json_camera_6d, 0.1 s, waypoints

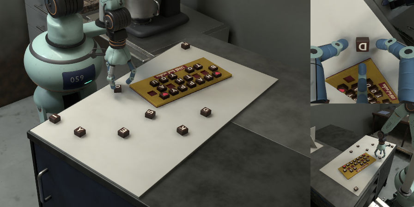R -139 -85 1864, -4 81 58, 40 -52 76, 58, tips 0 -37 146, 32 18 147, -32 18 147. Base. Camera 1962, 3 -83 -56
{"arm": {"position": [-0.139, -0.085, 1.864], "rotation": [-0.916, -0.258, 0.306, 0.399, -0.520, 0.755], "gripper": 0.058, "thumb": [0.000, -0.037, 0.146], "index": [0.032, 0.018, 0.147], "middle": [-0.032, 0.018, 0.147]}, "base": [0.000, 0.000, 0.000]}

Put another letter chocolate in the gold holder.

{"arm": {"position": [-0.143, -0.079, 1.868], "rotation": [-0.917, -0.253, 0.309, 0.398, -0.515, 0.759], "gripper": 0.058, "thumb": [0.000, -0.037, 0.146], "index": [0.032, 0.018, 0.147], "middle": [-0.032, 0.018, 0.147]}, "base": [0.000, 0.001, 0.000]}
